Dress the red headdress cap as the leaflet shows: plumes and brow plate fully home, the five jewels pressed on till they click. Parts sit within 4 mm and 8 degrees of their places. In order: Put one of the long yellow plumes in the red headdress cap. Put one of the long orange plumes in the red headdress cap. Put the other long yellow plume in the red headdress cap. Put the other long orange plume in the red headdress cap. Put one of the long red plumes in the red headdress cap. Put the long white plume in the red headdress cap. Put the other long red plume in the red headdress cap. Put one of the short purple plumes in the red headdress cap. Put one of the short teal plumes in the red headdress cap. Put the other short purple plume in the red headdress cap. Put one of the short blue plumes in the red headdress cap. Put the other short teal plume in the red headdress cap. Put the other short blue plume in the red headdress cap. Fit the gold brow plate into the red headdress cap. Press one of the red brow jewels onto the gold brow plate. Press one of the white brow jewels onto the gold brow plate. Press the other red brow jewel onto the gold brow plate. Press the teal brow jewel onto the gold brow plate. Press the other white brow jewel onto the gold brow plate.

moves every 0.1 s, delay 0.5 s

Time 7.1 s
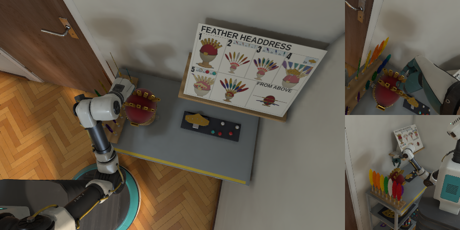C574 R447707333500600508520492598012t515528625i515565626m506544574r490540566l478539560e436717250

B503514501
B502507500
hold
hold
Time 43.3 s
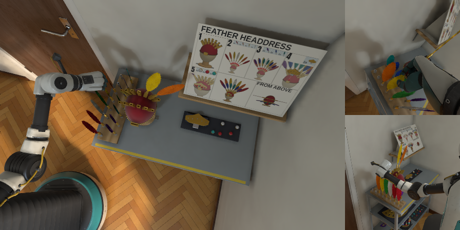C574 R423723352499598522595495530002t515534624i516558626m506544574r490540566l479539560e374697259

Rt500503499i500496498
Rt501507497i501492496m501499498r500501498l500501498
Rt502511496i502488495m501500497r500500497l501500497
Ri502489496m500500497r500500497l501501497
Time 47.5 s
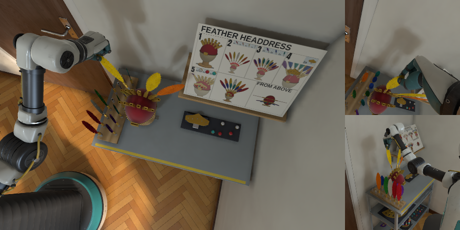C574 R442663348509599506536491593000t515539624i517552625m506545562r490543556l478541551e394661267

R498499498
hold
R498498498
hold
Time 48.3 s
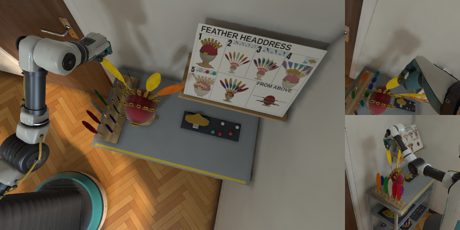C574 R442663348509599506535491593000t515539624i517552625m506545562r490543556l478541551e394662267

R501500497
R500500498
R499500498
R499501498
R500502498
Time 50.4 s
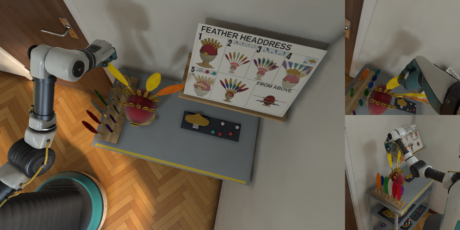C574 R445672347509599506533491594000t515540624i516553625m506545562r490543556l478541551e396667264

R498498499500500500500
hold
hold
hold
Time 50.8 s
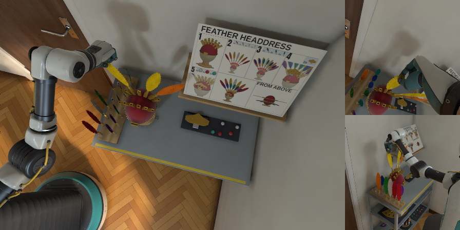C574 R445672347509599506533491594000t516540624i516553625m506545562r490543556l478541551e396667264

hold
Rt501507498i501493498
Rt500502499i500498499
Rt500499500i500501500
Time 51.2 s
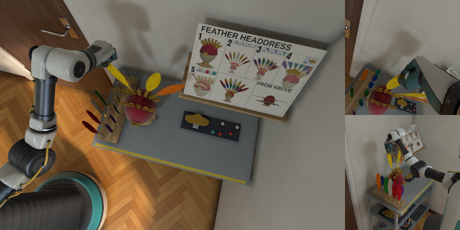C574 R444672347509599506533491594000t515540624i516553625m506545562r490543556l478541551e396667264

Rt500497500i500503500
Rt500495500i499506500m500500501
Rt500492500i499509500m500500502r500499502l501498503
R499498498t500494500i499507500m500499507r500498506l501498506
Rm500499505r500498504l500499504
R498495498t500496500i500504500m500499507r500499506l500500502
R497485498m500500505r500499505l500500502
R496476498m500500505
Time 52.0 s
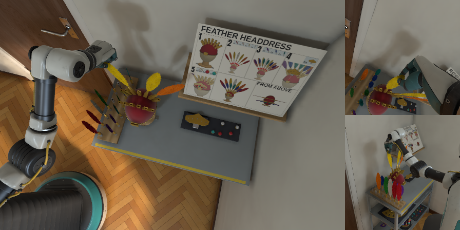C574 R444672347509599506533492594003t515534624i516559625m506545563r490543556l478541552e396667264

R493477499499499500500
R488484501498499500500r500500501l500500502
R480497504498499500500
R473509506498500500500
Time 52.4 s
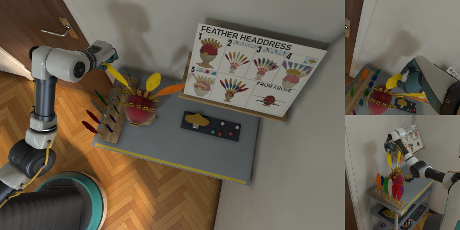C574 R444671347509599506533491594009t515530624i516565625m507543571r490541563l478540556e396666265

R465520504497501501500
R461527501498504501500
R462533499500509501500
R467537499501512502500
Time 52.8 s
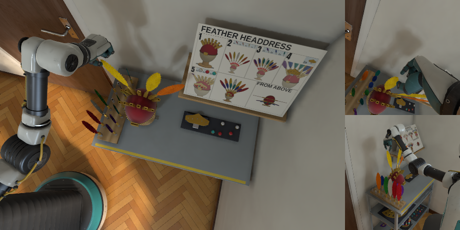C574 R441664348509600504532493595012t515528624i516566625m507543574r490540566l478539559e393662268

R481533500502514502500
R493529501503516503500
R503525501505517504500
R508524501506517504500
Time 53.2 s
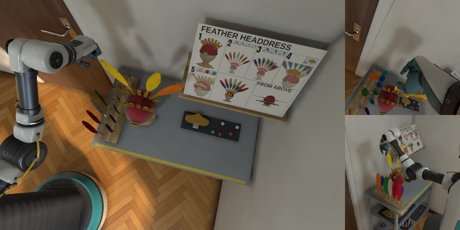C574 R426674349508600501536496593012t515528624i516566625m507543574r490540566l478539559e385675268

R510522501506517505500
R508520502506517505500
R504518503507516505500
R500515504508515506500
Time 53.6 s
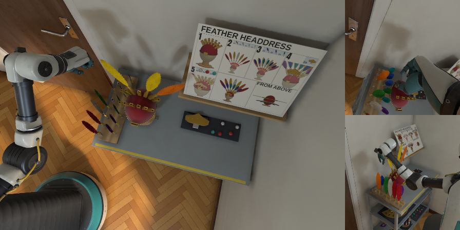C574 R420689350504600504556494583012t515528624i516566625m507543574r490540566l478539559e381686264

R499514504509515507500
R500513504510515507500
R501513505510514507500
R502513505509513507500
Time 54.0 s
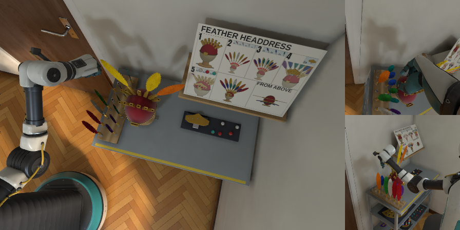C574 R424699352499599512576493565012t515528624i516566625m507543574r490540566l478539559e381690262

R504512505508511507500
R505511505507509505500
R505513506504506502500
R503513506502503500500
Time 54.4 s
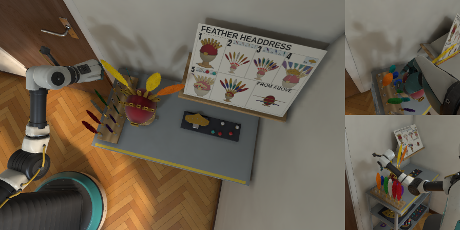C574 R424706355493596527589494545012t515528624i516566625m507543574r490540566l478539559e380693260

R501506503
hold
hold
hold
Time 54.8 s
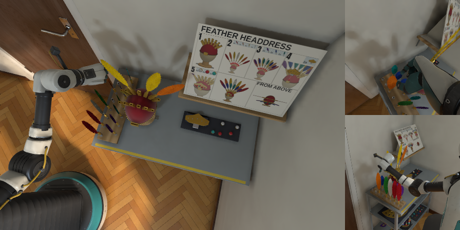C574 R426712358490592538595498530012t515528624i516566625m507543574r490540566l478539559e379694260

hold
hold
R499498500
hold
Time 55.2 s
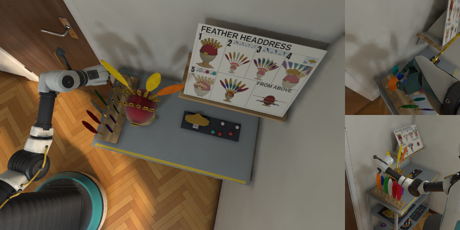C574 R427715360490591540596497529012t515528624i516566625m507543574r490540566l478539559e379694260

hold
R499499499
R499504501
R498509504
R497513506
R497513506
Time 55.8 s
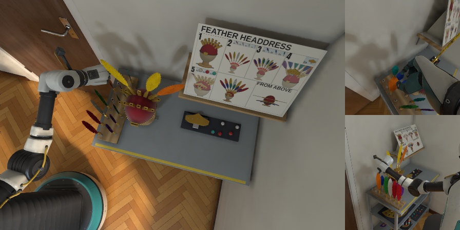C574 R427715360491591540596497529012t515528624i516566625m507543574r490540566l478539559e379693260

R497511504
R498507502
R498502500
hold
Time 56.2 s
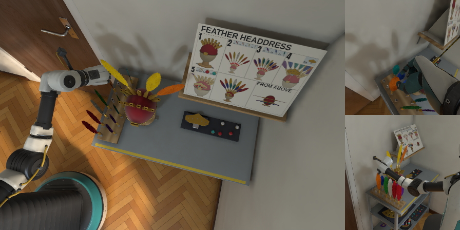C574 R427719362490591539596498529012t515528624i516566625m507543574r490540566l478539559e378692261

hold
Rt500503500i500496500
hold
Rt500503500i500496500
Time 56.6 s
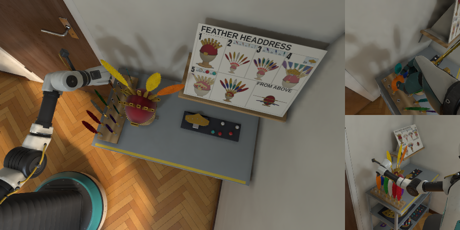C574 R426723364490591539596497529012t515528624i516566625m507543574r490540566l478539559e377692262

R499498499t500503500i500495500
hold
Rt500503501i500495500
Ri501495500
Rt500504500i501495500
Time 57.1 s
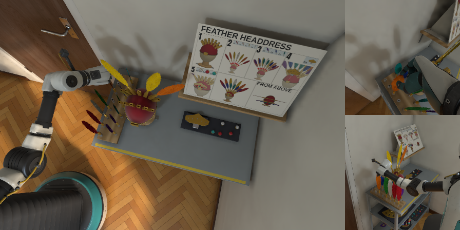C574 R426723364491591540596497529007t515531624i516562625m507543574r490540566l478539559e377692262

Rt500506500i501495500
Ri501495500
Rt500505500i500497500
Rt500503499i500496499
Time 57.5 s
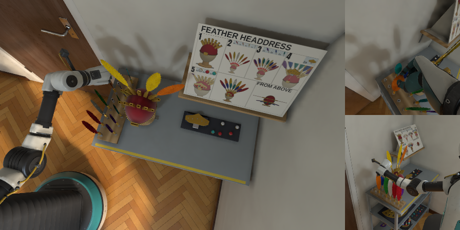C574 R426723364491591540596497529002t515533624i516558626m507543574r490540566l478539559e377692262

Rt500507497i501492497m500500498r500500498l501500499
Rt501511495i502488495m500500497r500500497l501500497
Rt501512495i502488495m500500497
R499497498t501512496m500500497r500500497l501500497
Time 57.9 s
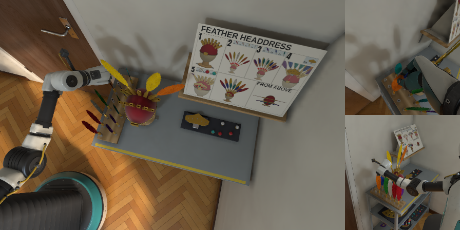C574 R426723364491591540596497529000t515538625i517553626m507543574r490540566l478539559e377692262

R499491498501500500500m500500497r500500497
R499484499m500500497l500500498
R499481499m500500497r500500497l500500498
R498480499
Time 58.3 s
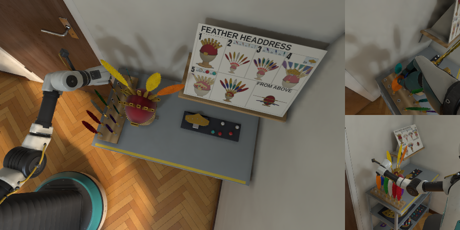C574 R426723364490591539596497529000t515539624i517551625m507543571r490540563l479539557e377692262

R497480499m500500497r500501497l500501498
R497479499500499500500
R495475498498496499500m500500497l500501498
R492469498497492498500i502489496m500501498r499501499
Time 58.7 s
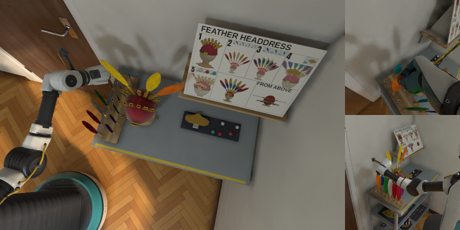C574 R426719364490591540596497529000t515539624i517551625m507544568r490540561l479540555e377691263

R491467497495489496500
R490467496493486494500
R490466495493484493500t502511496m500501499r500501499l500501499
R490469495493484494500
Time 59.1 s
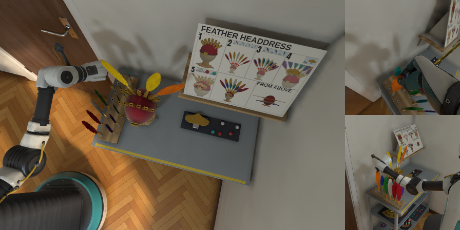C574 R425711364490591540595497530000t515539624i517551625m507544565r490541558l479541552e377689264

R491470494493484493500
R491472494494483493500
R491472493494483493500
R491473493493484493500
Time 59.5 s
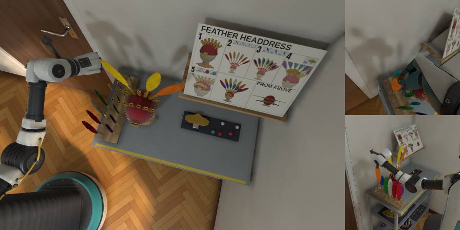C574 R422698362490595530588494547000t515539624i517552626m507545563r490542557l478541551e377685266

R492473492493484493500
R492475492494484493500
R494477491494484492500
R497480491494485492500
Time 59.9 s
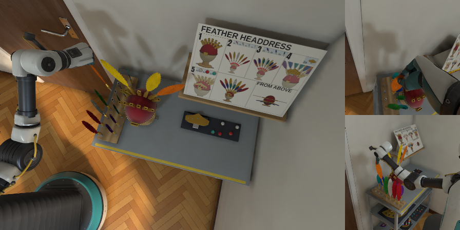C574 R418686360494598519573491568000t515539624i517552626m507545562r490542556l478542550e378680269

R501485492495487492500
R504490493497490492500
R507497494500494494500
R509503495501497497500
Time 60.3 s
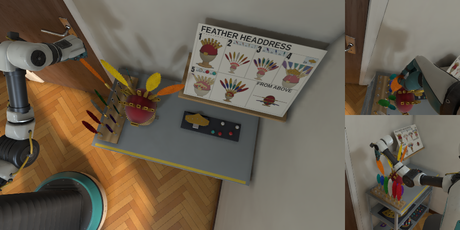C574 R416676357502600509553492584000t515539624i517552626m507545562r490542556l478542550e378674271

R506504497501499499500
hold
hold
hold
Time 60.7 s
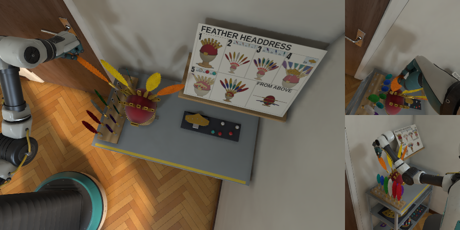C574 R418671354514599504536491593000t515539624i517552626m507545562r490542556l478542550e379673271

hold
R499498498
R501498499
R503498499
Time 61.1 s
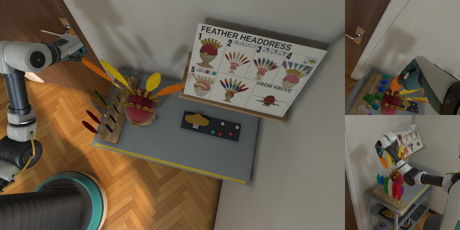C574 R420673353514599505535490593000t515539624i517552626m507545562r490542556l478542550e381675270

R503498500
R502498500
R500499499
R499500498
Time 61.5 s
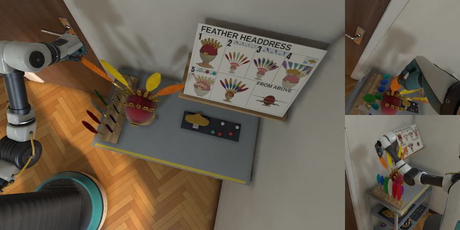C574 R420673353514599505535490593000t515539624i517552626m507545562r490542556l478542550e381675270

R500501498
R501501498
R500502498500500499500
R500503498
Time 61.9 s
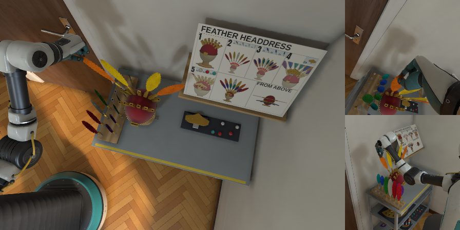C574 R422673354514599505535490593000t515539624i517552626m507545562r490542556l478542550e381674270

R500504497501500499500
R501503497
R501503497501501499500
R501503497
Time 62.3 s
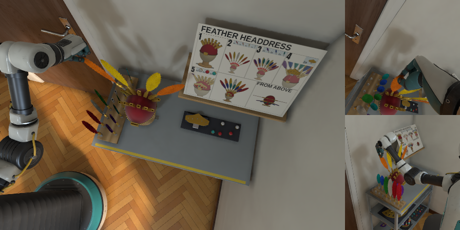C574 R422674353515599505535490593000t515539624i517552626m507545562r490542556l478542550e382675269

R500503497
R500503498
R500503498
R501503497501501499500
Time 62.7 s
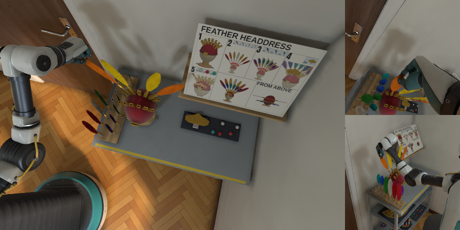C574 R423676353516599506535489593000t515539624i517552626m507545562r490542556l478542550e383678268

R501502497
R500502498
R500502498
R500502498
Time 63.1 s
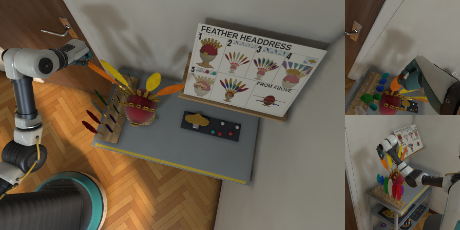C574 R424679352516598506536488593000t515539624i517552626m507545562r490542556l478542550e383680267

R499498499
hold
hold
hold
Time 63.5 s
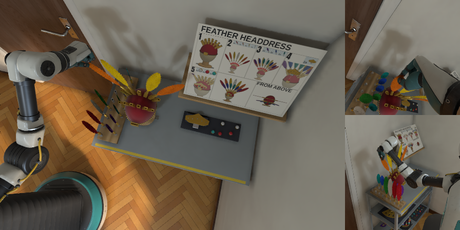C574 R424680352517598507536487592000t515539624i517552626m507545562r490542556l478542550e384681266

hold
hold
Rt501508497i501490496r500501500
Rt501503499i501496499
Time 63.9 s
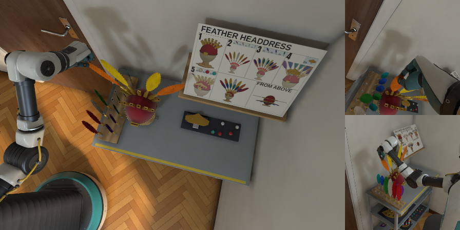C574 R425680352517598507536487592000t515539624i517552626m507545562r490542556l478542550e384681266

Rt500499500i500501500r500499500
Rt500498500i500503500r500499500
Rt500496500i499505500
Rt500491500i499511499m500498503r500499502l500500503
Rt500494500i499509500m500497505r500499506l500499503
Rt500497500m500499505r500500505l501498506
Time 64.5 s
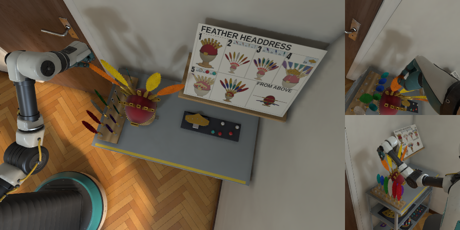C574 R424680352517598507536487592000t515538624i517552626m507545562r490543556l478542550e384681266

R498496498t500497500i499504500m500500504r500499503l500499503
R496487498r500500502l501498503
R495477497m499501504r500500502l501499503
R496475494499501500500m499501504r500500502
